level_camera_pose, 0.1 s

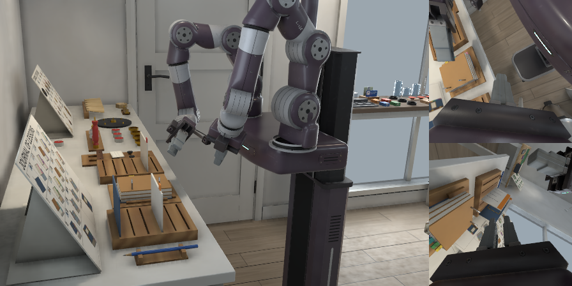R -107 416 1333, -13 23 -96, 58 -77 -27, 17. L 25 420 1253, -18 85 49, 89 35 -28, 0. Base. Camera 1426, 1 28 96, 100 -3 0
R473604583487523404558423473017 L506605563482585549589535472000 B500500500

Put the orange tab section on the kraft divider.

R470599575499530405576438479017 L506605563481585549589536472000
